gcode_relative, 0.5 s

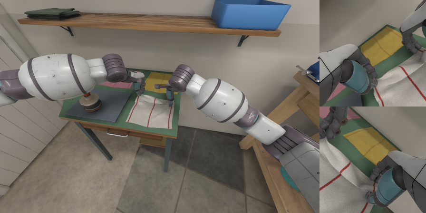R 767 -43 761, -3 0 -100, 100 5 -3, 35, tips 22 32 153, 30 87 154, 6 88 154. L 785 137 809, 8 -1 -100, -96 26 -8, 0, tips 23 -52 151, 30 -70 154, 6 -65 152. Base. Head 2 46. Camera 256 3 1238, 69 2 -72, 3 -100 0

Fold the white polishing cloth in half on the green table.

T1 G91 G1 X-1.7 Y-0.1 Z0.2 A0.0 B0.0 C0.0 S30.7
T1 M100 (thumb) 0.1 1.4 0.0
T1 M100 (index) 0.0 -2.4 -0.2
T1 M100 (middle) 0.0 -2.1 0.0
